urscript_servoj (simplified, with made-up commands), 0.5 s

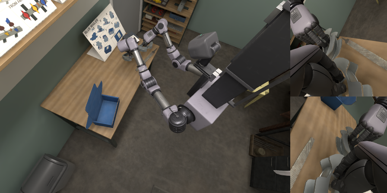R joints 63 -1 68 38 -108 -73, 685 -164 973, 29 -1 -96, 4 100 0, 2, tips 15 41 124, 21 54 125, 5 61 124, -12 43 56, -28 40 51. L joints 68 -17 56 26 -99 -71, 693 10 972, 28 0 -96, 0 100 0, 2, tips 15 -40 124, 21 -53 126, 5 -61 125, -12 -43 56, -28 -40 51. Torso joints 316. Base. Camera 64 568 1940, 24 -35 -90, -68 -73 10
right: servoj([1.1068, -0.0125, 1.1874, 0.6643, -1.8886, -1.2673])
right: rq_move(250)
right: set_thumb([0.015, 0.041, 0.124])
right: set_index([0.021, 0.054, 0.125])
right: set_middle([0.005, 0.061, 0.124])
right: set_ring([-0.012, 0.043, 0.056])
right: set_little([-0.028, 0.040, 0.051])
left: servoj([1.1836, -0.2898, 0.9778, 0.4566, -1.7275, -1.2430])
left: rq_move(250)
left: set_thumb([0.015, -0.040, 0.124])
left: set_index([0.021, -0.053, 0.126])
left: set_middle([0.005, -0.061, 0.125])
left: set_ring([-0.012, -0.043, 0.056])
left: set_little([-0.028, -0.040, 0.051])
set_torso([0.316])
set_base([0.000, 0.000, 0.0000])

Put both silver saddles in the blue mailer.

right: servoj([1.1056, -0.0135, 1.1918, 0.6635, -1.8902, -1.2656])
right: rq_move(255)
right: set_thumb([0.017, 0.058, 0.117])
right: set_index([0.020, 0.044, 0.122])
right: set_middle([0.005, 0.054, 0.122])
right: set_little([-0.027, 0.040, 0.051])
left: servoj([1.1811, -0.2904, 0.9833, 0.4561, -1.7307, -1.2415])
left: rq_move(255)
left: set_thumb([0.018, -0.059, 0.117])
left: set_index([0.020, -0.039, 0.120])
left: set_middle([0.005, -0.055, 0.122])
set_base([-0.038, 0.006, 0.2607])
